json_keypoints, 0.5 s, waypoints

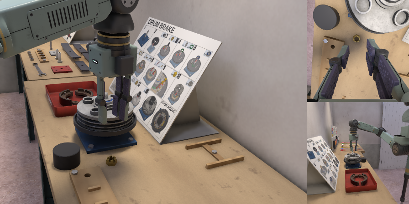R 644 -65 126, -1 2 -100, 79 62 0, 32. Base. Camera 672 -670 410, 9 92 -39, 100 -7 7
{"arm": {"points": [645.4, -67.2, 246.4, 623.5, -81.1, 126.3, 664.8, -48.8, 126.5]}, "base": [0.0, 0.0, 0.000]}

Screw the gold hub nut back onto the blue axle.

{"arm": {"points": [645.3, -72.6, 139.6, 626.0, -89.1, 19.4, 665.9, -55.1, 19.8]}, "base": [-0.1, -0.1, 0.000]}
